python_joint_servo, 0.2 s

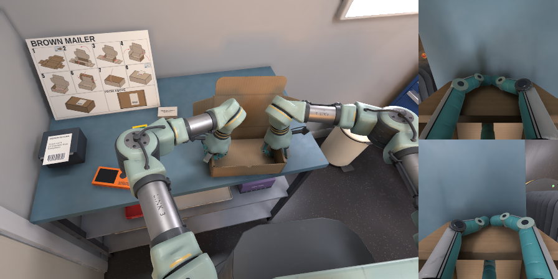R joints 88 18 -98 88 -133 113 65, 519 -103 818, 0 -21 -98, -85 52 -11, 8, tips 0 -6 144, 12 6 139, -12 11 141. L joints 87 25 -97 91 -135 113 59, 523 151 815, 1 20 -98, 88 47 11, 6, tips 0 13 144, 7 3 141, -10 -8 141. Torso joints 286. Base. Camera 81 238 1544, 58 -11 -81, -12 -99 4
right.servo_j([1.532, 0.312, -1.709, 1.534, -2.328, 1.980, 1.141])
right.gripper.move(0.008)
right.move_thumb(0.000, -0.006, 0.144)
right.move_index(0.012, 0.006, 0.139)
right.move_middle(-0.012, 0.011, 0.141)
left.servo_j([1.517, 0.438, -1.695, 1.595, -2.357, 1.966, 1.022])
left.gripper.move(0.006)
left.move_thumb(0.000, 0.013, 0.144)
left.move_index(0.007, 0.003, 0.141)
left.move_middle(-0.010, -0.008, 0.141)
torso.move(0.286)
base.move(0.000, 0.000, 0.000)

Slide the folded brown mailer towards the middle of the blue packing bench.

right.servo_j([1.535, 0.315, -1.710, 1.549, -2.331, 1.982, 1.146])
right.gripper.move(0.000)
right.move_thumb(0.000, 0.008, 0.134)
right.move_index(0.011, 0.006, 0.138)
right.move_middle(0.003, -0.002, 0.133)
left.servo_j([1.524, 0.428, -1.704, 1.600, -2.363, 1.978, 1.028])
left.gripper.move(0.000)
left.move_thumb(0.000, 0.002, 0.138)
left.move_index(-0.006, 0.003, 0.134)
left.move_middle(0.004, 0.002, 0.134)
base.move(0.038, 0.024, -0.073)
